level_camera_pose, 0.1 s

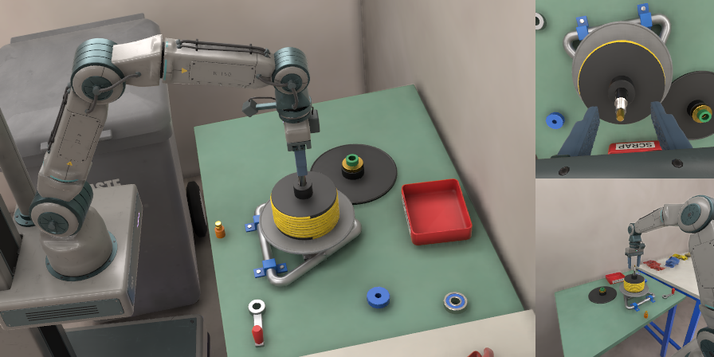R -69 1142 1285, 0 100 0, -6 0 100, 56. Camera 1379, -8 68 73, 99 12 0
R483786571500600500494500600056

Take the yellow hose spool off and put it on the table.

R482797570
